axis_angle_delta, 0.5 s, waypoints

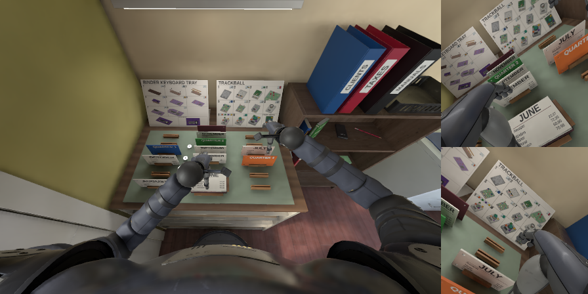R 559 -216 175, 17 0 -98, 98 -1 17, 96, tips 15 -19 119, 21 113 120, 4 114 121, -13 114 118, -27 106 101. L 403 53 139, -2 -8 -100, -100 3 2, 96, tips 16 19 119, 21 -113 120, 4 -113 121, -13 -114 118, -28 -111 97. Base. Head 0 54. Camera 123 0 716, 58 0 -81, 0 -100 0

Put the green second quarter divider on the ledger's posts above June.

right position: 0.0 0.0 0.0; thumb: 0.0 0.0 0.0; index: 0.0 0.0 0.0; middle: 0.0 0.0 0.0; ring: 0.0 0.0 0.1; little: -0.1 0.2 -0.2
left position: 3.2 1.0 0.0; rotation: 1.00 0.05 0.07 0.4; gripper: 9.2; thumb: -0.1 -1.3 0.5; index: 0.0 1.3 0.5; middle: 0.0 1.3 0.4; ring: 0.0 1.4 0.4; little: 0.1 1.5 0.9
base: 0.0 0.0 -0.1
